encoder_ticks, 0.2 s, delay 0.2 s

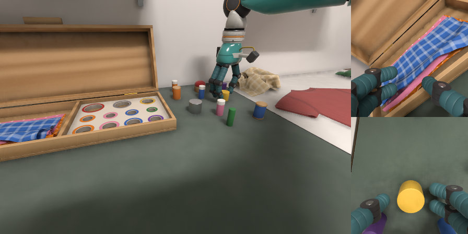R joints 74 70 -53 81 81 -85 -77, 555 -380 29, -1 -1 -100, -23 97 -1, 47, tips 0 -33 146, 12 32 147, -12 32 147. L joints 15 3 8 139 11 -70 39, 485 243 84, 88 -10 -47, -41 -66 -63, 29, tips 0 24 145, 12 -23 147, -12 -23 147. Torso joints 414. Base. Head -24 30. Camera 183 -37 209, 79 -35 -50, -41 -91 0
2891,2845,1443,2968,2974,1082,1173,47,0,-33,146,12,32,147,-12,32,147,2216,2087,2143,3635,2173,1257,2494,29,0,24,145,12,-23,147,-12,-23,147,414,0,0,2048,1776,2390

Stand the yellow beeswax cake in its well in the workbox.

2889,2850,1445,2976,2977,1080,1175,36,0,-28,146,12,27,147,-12,27,147,2216,2087,2143,3635,2173,1257,2494,30,0,24,145,12,-24,147,-12,-23,146,414,0,0,2048,1776,2390
